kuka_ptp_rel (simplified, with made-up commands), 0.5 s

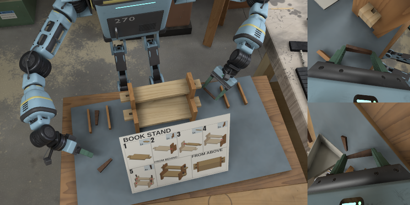R joints 87 42 -67 52 106 -72 36, 636 -328 76, 16 55 -82, -53 -66 -54, 74. L joints 95 74 -99 110 107 -39 -36, 453 295 67, 24 -57 -78, -85 -52 12, 74. Torso joints 458. Base. Camera 1063 -107 1227, -46 9 -88, 20 98 0

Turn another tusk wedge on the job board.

R: PTP_REL {A1 -3.98, A2 0.79, A3 2.89, A4 -1.53, A5 6.66, A6 2.18, A7 31.10}
R: GRIP(64.1)
L: PTP_REL {A1 -14.07, A2 -0.98, A3 9.18, A4 -5.81, A5 16.36, A6 4.00, A7 -30.31}
L: GRIP(64.0)
